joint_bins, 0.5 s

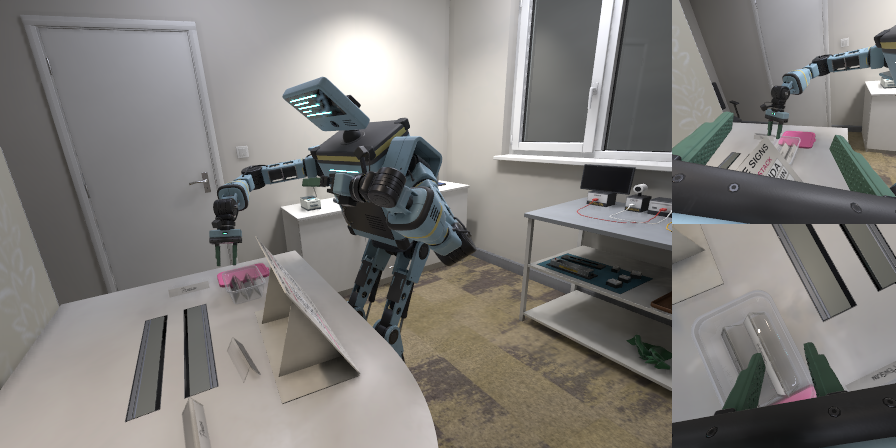R joints 109 40 -98 87 -91 52 -15, 612 -165 128, 28 35 -90, 88 -48 8, 45. L joints 56 48 4 105 -50 80 -67, 459 275 422, 13 -99 -7, -92 -9 -39, 110. Torso joints 425. Base. Camera 969 984 580, -58 -76 -29, -78 62 -8

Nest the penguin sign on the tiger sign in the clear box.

125 130 126 113 114 127 194 104 128 128 128 128 128 128 128 255 128 128 128 128
